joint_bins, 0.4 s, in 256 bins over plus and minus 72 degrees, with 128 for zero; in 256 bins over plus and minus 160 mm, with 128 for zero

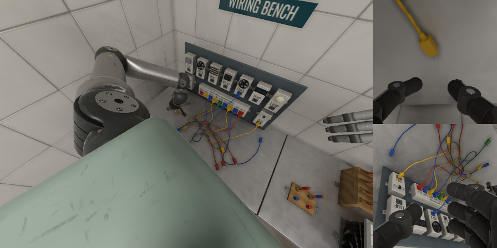R joints 131 41 -108 110 -58 36 22, 503 -73 1298, 5 44 -89, -87 46 18, 27, tips 0 -23 145, 23 21 146, 0 21 146, -23 21 146. L joints 55 76 -84 111 -78 -45 118, 394 535 920, 13 48 -87, -99 16 -6, 27, tips 0 23 145, 23 -102 130, 0 -21 147, -23 -97 134. Torso joints 858. Base. Camera 99 55 1571, 35 42 -84, 77 -64 0

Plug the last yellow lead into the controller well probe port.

128 128 128 128 128 128 128 54 128 128 128 128 128 128 128 128 128 128 128 128 166 114 86 119 121 145 161 55 128 128 128 128 128 128 128 128 128 128 127 127 128 128 128 128
